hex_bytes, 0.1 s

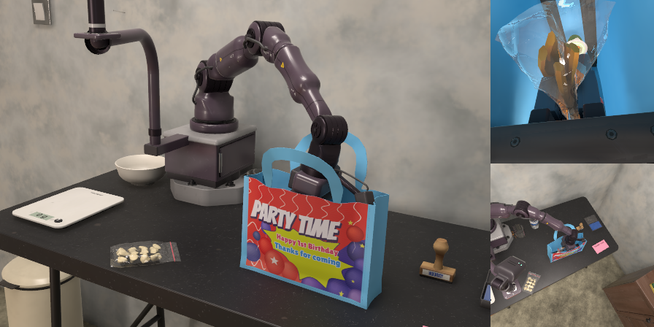R 124 388 921, -14 99 10, -55 0 -84, 12. Camera 504, 1 29 96, 100 -2 0

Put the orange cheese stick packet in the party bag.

82480089A7FB8137F2E41
